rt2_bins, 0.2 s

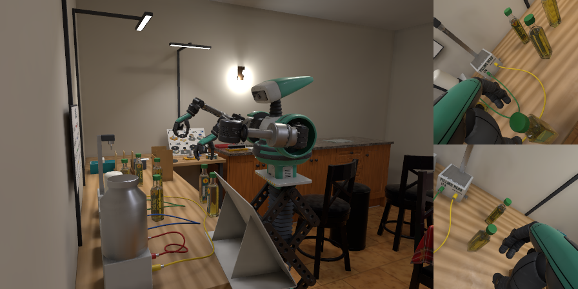R 445 -390 351, 0 1 -100, 100 -4 0, 31, tips 15 24 124, 24 70 125, 6 70 125, -10 40 66, -21 39 60. L 349 -157 251, 0 0 -100, -98 18 0, 54, tips 15 -12 125, 24 -81 126, 6 -81 125, -10 -40 66, -22 -39 59. Base. Camera 649 1326 547, -24 -96 -15, -97 24 1

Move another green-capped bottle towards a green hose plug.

0 128 128 128 128 128 128 172 128 128 128 128 128 128 128 128 128 128 128 128 128 128 128 128 127 114 128 128 128 111 128 128 128 128 128 128 128 128 128 128 128 128 128 128 128 128 128 128
